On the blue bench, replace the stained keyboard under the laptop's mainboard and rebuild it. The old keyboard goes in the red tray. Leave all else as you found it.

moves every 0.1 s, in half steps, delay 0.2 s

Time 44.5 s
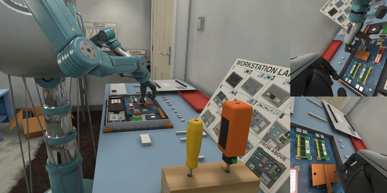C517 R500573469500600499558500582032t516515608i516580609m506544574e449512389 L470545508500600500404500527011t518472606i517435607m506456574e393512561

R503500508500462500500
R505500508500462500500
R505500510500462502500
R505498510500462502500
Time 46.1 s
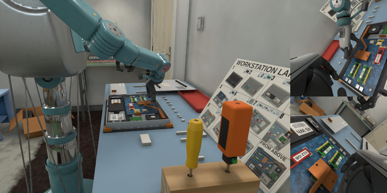C517 R503573475500600500480500598032t516515608i516580609m506544574e466500403 L470545508500600500404500527011t518472606i517435607m506456574e393512561

R500522506500508500500
R498524506
R500518504
R500512500
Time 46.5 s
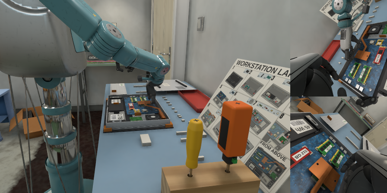C517 R503576476500600500484500599032t516515608i516580609m506544574e465501404 L470545508500600500404500527011t518472606i517435607m506456574e393512561

hold
hold
Rt501502498i501497499
Rt501505498i501495499
Ri501495499
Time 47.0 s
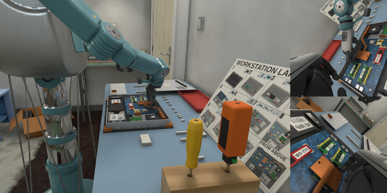C517 R503578476500600500484500599032t516515608i516580609m506544574e465501406 L470545508500600500404500527011t518472606i517435607m506456574e393512561

Rt500505500i500495500
Rt500501500i500498500
Rt500503499i500496499m500500499
Rt500507498i501492497m500500497
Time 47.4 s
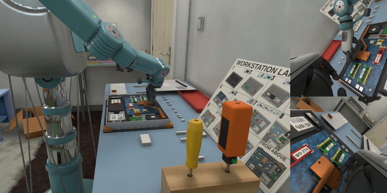C517 R503578476500600500484500599025t516519607i516575608m506544574e465501406 L470545508500600500404500527011t518472606i517435607m506456574e393512561

Rt501511497i502489496
Rm500500497
Rt501508499i501493498m500500497
Rt500504499i500495499m500500497
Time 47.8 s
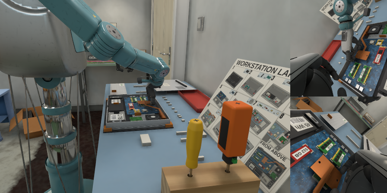C517 R503577476500600500484500599023t516521606i517573607m506544571e465501406 L470545508500600500404500527011t518472606i517435607m506456574e393512561

Rt500502500i500497500m500500497
Rm500500499
hold
hold
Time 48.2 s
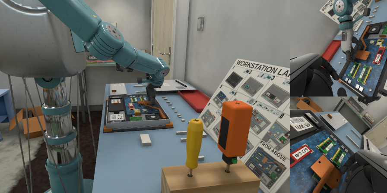C517 R503577476500600500484500599023t516521606i517573607m506544568e465501406 L470545508500600500404500527011t518472606i517435607m506456574e393512561

R500496500m500500502
R500488500e509492489
R500478500
R500472498
R500466500
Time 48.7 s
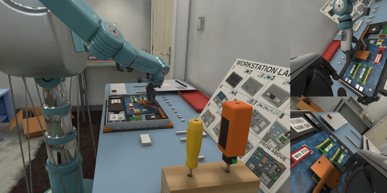C517 R503577476500600500484500599023t516520607i516573608m506544569e465501405 L470545508500600500404500527011t518472606i517435607m506456574e393512561

R500466500
R500476500
R500488500
R500494500
